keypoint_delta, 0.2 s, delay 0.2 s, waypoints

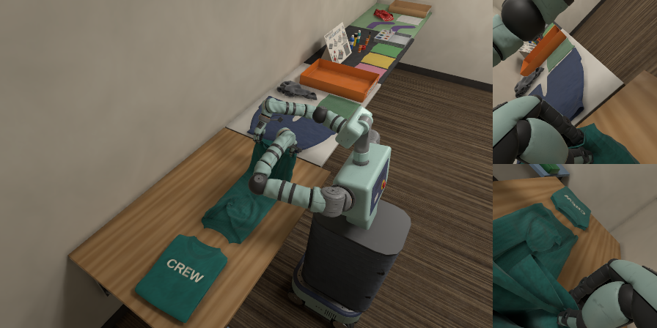R 69 1095 1362, 0 100 0, -67 0 -74, 0, tips 13 32 105, 18 44 105, 5 45 105. L 237 1096 1256, 0 100 0, -44 0 -90, 0, tips 12 -29 104, 18 -41 105, 3 -41 107. Base. Camera 1302, 0 68 73, 100 0 0

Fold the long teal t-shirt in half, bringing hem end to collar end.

R500500500497500496503500503t504530484i499482491m500490495 L500500502t505471485i498518490m502513492 B500541500
